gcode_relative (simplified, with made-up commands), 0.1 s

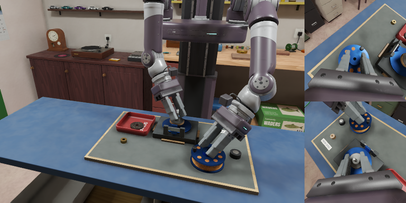R 502 -2 81, 36 52 -77, 81 -58 -1, 31. L 634 108 61, 36 -54 -76, -83 -56 1, 33. Base. Camera 1166 93 441, -87 -25 -42, -28 96 1

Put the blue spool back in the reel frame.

T1 G91 G1 X0.6 Y-0.7 Z10.9
T2 G91 G1 X-2.5 Y-1.8 Z13.0 A0.0 B0.0 C0.0 S27.9
